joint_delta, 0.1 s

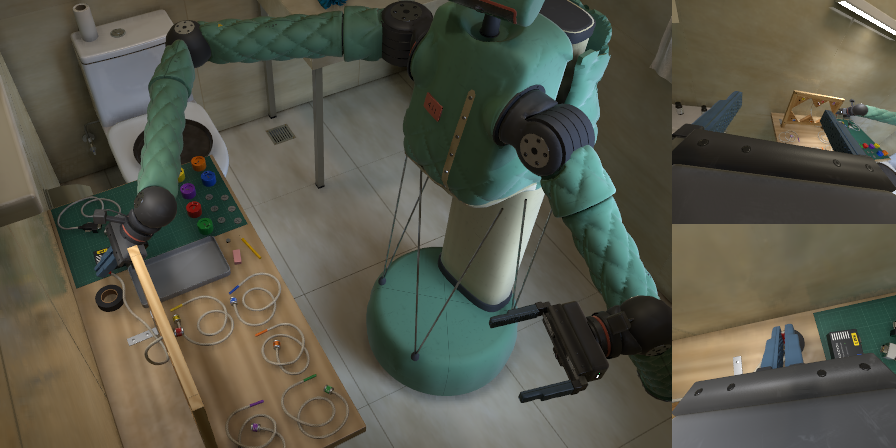R joints 88 40 -94 95 -138 72 76, 972 -207 121, 69 -18 -70, -20 -98 6, 5. L joints 7 54 43 124 -91 63 -3, 598 581 454, 91 -42 -7, -41 -91 6, 110. Torso joints 644. Camera 1101 814 1343, -39 -51 -77, -80 61 0

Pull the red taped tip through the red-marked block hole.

R471488496486481454504495 L498496501501499500497500 T504
